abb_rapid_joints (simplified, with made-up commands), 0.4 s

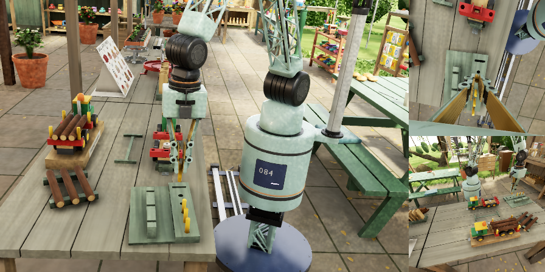R joints 23 24 126 1 30 129, 569 -228 134, 1 1 -100, -45 89 0, 10. Torso joints 34. Base. Camera 1509 122 667, -88 -26 -40, -32 95 7
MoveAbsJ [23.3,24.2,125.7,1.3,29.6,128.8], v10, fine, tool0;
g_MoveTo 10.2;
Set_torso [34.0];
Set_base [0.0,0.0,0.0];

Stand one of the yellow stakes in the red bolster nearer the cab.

MoveAbsJ [32.1,19.9,129.6,0.2,30.5,122.0], v300, fine, tool0;
g_MoveTo 0.0;
Set_base [0.0,0.1,0.0];
